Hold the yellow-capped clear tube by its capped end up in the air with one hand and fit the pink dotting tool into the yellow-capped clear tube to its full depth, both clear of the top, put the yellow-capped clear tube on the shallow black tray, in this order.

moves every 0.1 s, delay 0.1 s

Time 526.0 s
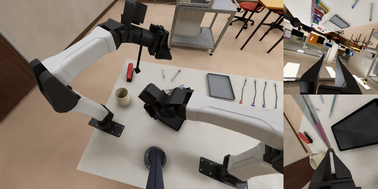C554 R518619331484579560552558437010 L528574355595530508485520597036

R494539506484515526500
R494538506484515526500
R494535505483515526500
R493531506483515526500
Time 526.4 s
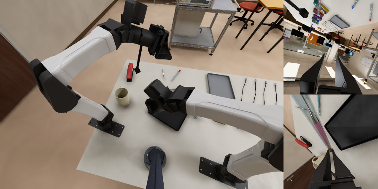C554 R519627333475581552531558424010 L528574355595530508485520597036

R492527506484515527500
R492526505484515527500
R493525503483515527500
R493523503483515526500
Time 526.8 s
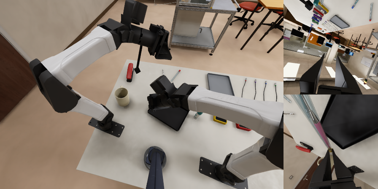C554 R519632336464581547508552415010 L528574355595530508485520597036

R492521503483514527500
R492519504483514527500
R492519503482514527500
R492517502482513526500
